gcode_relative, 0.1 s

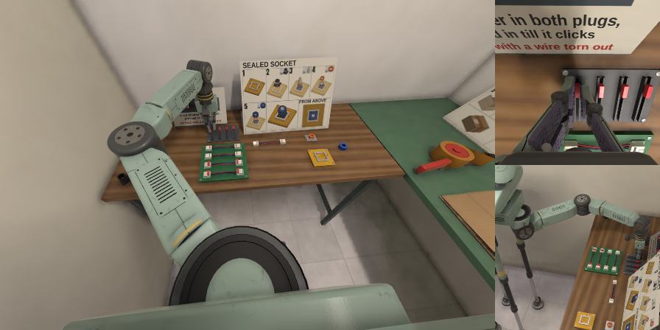R 861 103 814, 0 0 -100, 0 -100 0, 7. Base. Camera 230 -7 1324, 60 -6 -79, -9 -100 0

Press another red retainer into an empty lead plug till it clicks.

G91 G1 X0.0 Y0.0 Z0.0 A0.0 B0.0 C0.0 S0.5
